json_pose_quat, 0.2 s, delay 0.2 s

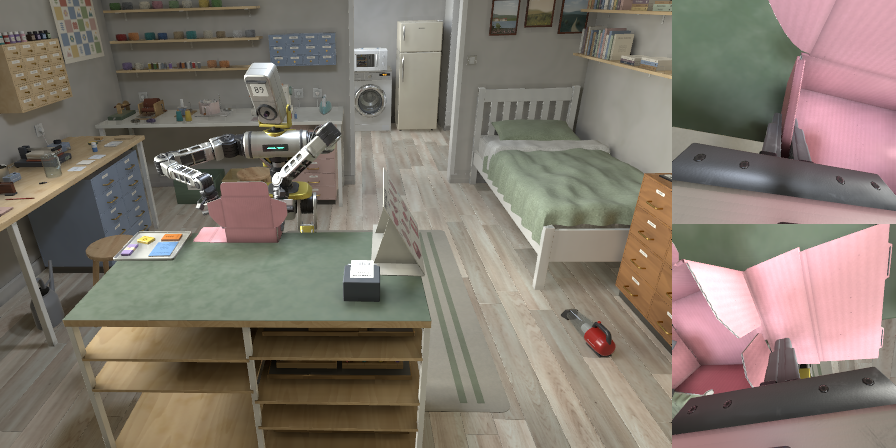R 375 -216 853, 2 29 -96, -11 -95 -29, 0. L 423 28 853, 58 -4 -81, -7 -100 0, 9. Base. Camera 2218 257 1704, -91 0 -42, 2 100 -3
{"right": {"position": [0.375, -0.216, 0.853], "rotation": [0.147, -0.987, 0.058, -0.003], "gripper": 0.000}, "left": {"position": [0.423, 0.028, 0.853], "rotation": [0.010, 0.952, -0.033, 0.305], "gripper": 0.009}, "base": [0.000, 0.000, 0.000]}

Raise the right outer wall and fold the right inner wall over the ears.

{"right": {"position": [0.350, -0.298, 0.856], "rotation": [0.235, -0.961, 0.142, 0.022]}, "left": {"position": [0.423, 0.029, 0.849], "rotation": [0.008, 0.953, -0.029, 0.302], "gripper": 0.005}}
